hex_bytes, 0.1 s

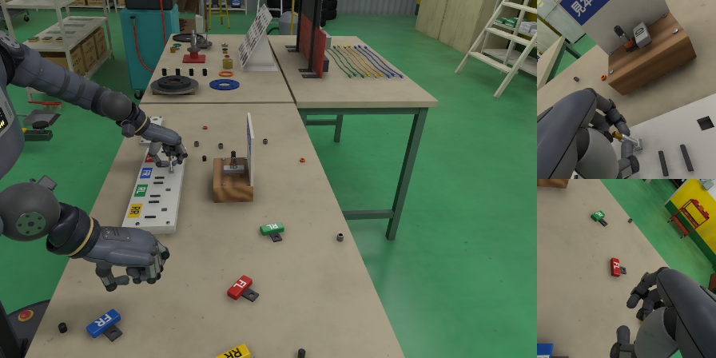R -195 495 472, 5 100 2, 87 -6 48, 14, tips 17 27 107, 18 67 108, 6 44 74, -10 40 67, -21 39 60. L -254 578 990, 7 100 3, -95 8 -32, 0, tips 18 -35 106, 19 -54 108, 7 -45 62, -10 -42 56, -22 -41 51. Base. Camera 621, 2 52 85, 100 -3 0

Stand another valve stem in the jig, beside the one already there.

800800800800800800DBC800800800800800800800800800800800800800800800803803812800800800FFF800800800800800800800800800800800800800800800800800800
